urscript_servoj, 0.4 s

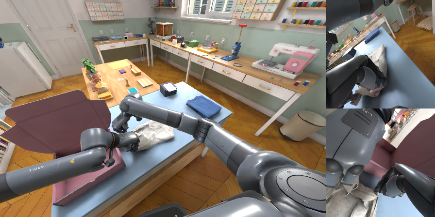R joints 55 18 -51 84 76 -74 -39, 534 106 50, 1 -5 -100, -18 98 -5, 0, tips 10 47 122, 23 44 123, 6 46 63, -14 43 56. L joints 46 72 -72 137 48 -40 24, 422 56 52, 1 -4 -100, -48 88 -4, 0, tips 15 -39 124, 24 -49 124, 6 -52 125, -13 -48 121. Torso joints 579. Base. Head -14 43. Camera 130 -20 579, 71 -18 -68, -25 -97 0
servoj([0.9577, 0.3218, -0.8895, 1.4679, 1.3211, -1.2919, -0.6804]) # right
rq_move(255) # right
set_thumb([0.010, 0.047, 0.122]) # right
set_index([0.023, 0.044, 0.123]) # right
set_middle([0.006, 0.046, 0.063]) # right
set_ring([-0.014, 0.043, 0.056]) # right
servoj([0.8031, 1.2570, -1.2635, 2.3991, 0.8416, -0.7059, 0.4251]) # left
rq_move(255) # left
set_thumb([0.015, -0.039, 0.124]) # left
set_index([0.024, -0.049, 0.124]) # left
set_middle([0.006, -0.052, 0.125]) # left
set_ring([-0.013, -0.048, 0.121]) # left
set_torso([0.579])
set_base([0.000, 0.000, 0.0000])
set_head([-0.2504, 0.7497])

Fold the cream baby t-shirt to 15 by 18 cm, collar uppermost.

servoj([0.9854, 0.2997, -0.8713, 1.4008, 1.3274, -1.2785, -0.6831]) # right
set_thumb([0.019, 0.064, 0.115]) # right
set_index([0.022, 0.029, 0.114]) # right
set_middle([0.006, 0.045, 0.063]) # right
set_ring([-0.013, 0.043, 0.056]) # right
servoj([0.7867, 1.2478, -1.2606, 2.4480, 0.7877, -0.7510, 0.4790]) # left
set_thumb([0.020, -0.069, 0.111]) # left
set_index([0.022, -0.034, 0.117]) # left
set_middle([0.006, -0.042, 0.120]) # left
set_ring([-0.012, -0.048, 0.121]) # left
set_base([0.000, 0.000, -0.0002])
set_head([-0.2476, 0.7489])
